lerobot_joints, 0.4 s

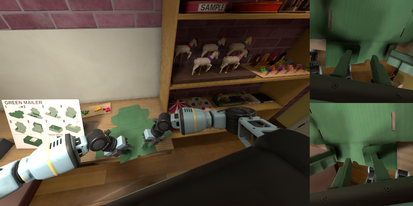R joints 73 37 -90 101 79 -50 58, 408 -62 40, -1 50 -86, 2 -86 -50, 40. L joints 73 33 -90 100 75 -51 64, 410 37 39, 0 -50 -87, 1 -87 50, 40. Torso joints 497. Base. Camera 121 -26 629, 71 -23 -67, -30 -95 0
{"right_j1.pos": 73.0, "right_j2.pos": 37.3, "right_j3.pos": -90.0, "right_j4.pos": 101.1, "right_j5.pos": 78.7, "right_j6.pos": -50.5, "right_j7.pos": 58.3, "right_grip.pos": 36, "left_j1.pos": 72.8, "left_j2.pos": 33.5, "left_j3.pos": -89.8, "left_j4.pos": 99.9, "left_j5.pos": 75.3, "left_j6.pos": -51.2, "left_j7.pos": 63.9, "left_grip.pos": 36, "t1.pos": 497.1, "forward.pos": 0.0, "left.pos": 0.0, "turn_left.pos": 0.0}

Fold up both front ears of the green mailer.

{"right_j1.pos": 76.7, "right_j2.pos": 43.3, "right_j3.pos": -88.3, "right_j4.pos": 100.0, "right_j5.pos": 84.6, "right_j6.pos": -56.5, "right_j7.pos": 51.0, "right_grip.pos": 36, "left_j1.pos": 77.3, "left_j2.pos": 40.1, "left_j3.pos": -89.6, "left_j4.pos": 99.8, "left_j5.pos": 82.2, "left_j6.pos": -55.8, "left_j7.pos": 56.8, "left_grip.pos": 36, "t1.pos": 497.6, "forward.pos": -0.1, "left.pos": 0.0, "turn_left.pos": 0.0}
